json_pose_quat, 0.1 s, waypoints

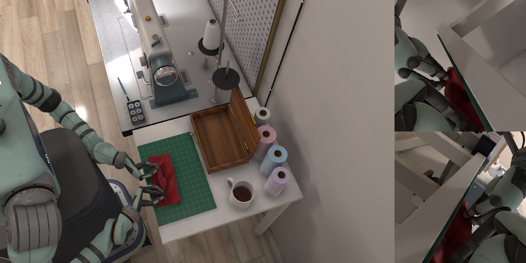R 342 -183 33, 96 -20 -21, 22 97 8, 0, tips 12 23 104, 16 34 102, 4 35 103. L 369 -96 32, 96 -19 -21, 18 98 -8, 0, tips 11 -31 103, 18 -37 104, 4 -33 102. Base. Camera 269 -554 1195, 23 40 -89, 88 -48 1
{"right": {"position": [0.342, -0.183, 0.033], "rotation": [0.628, 0.111, 0.769, -0.037], "gripper": 0.000, "thumb": [0.012, 0.023, 0.104], "index": [0.016, 0.034, 0.102], "middle": [0.004, 0.035, 0.103]}, "left": {"position": [0.369, -0.096, 0.032], "rotation": [0.624, 0.045, 0.775, -0.090], "gripper": 0.000, "thumb": [0.011, -0.031, 0.103], "index": [0.018, -0.037, 0.104], "middle": [0.004, -0.033, 0.102]}, "base": [0.000, 0.000, 0.000]}

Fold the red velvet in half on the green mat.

{"right": {"position": [0.340, -0.184, 0.033], "rotation": [0.620, 0.114, 0.775, -0.035], "thumb": [0.013, 0.027, 0.103], "index": [0.017, 0.035, 0.102], "middle": [0.004, 0.038, 0.104]}, "left": {"position": [0.368, -0.093, 0.032], "rotation": [0.616, 0.047, 0.781, -0.087], "thumb": [0.014, -0.047, 0.097], "index": [0.016, -0.027, 0.098], "middle": [0.004, -0.032, 0.101]}}
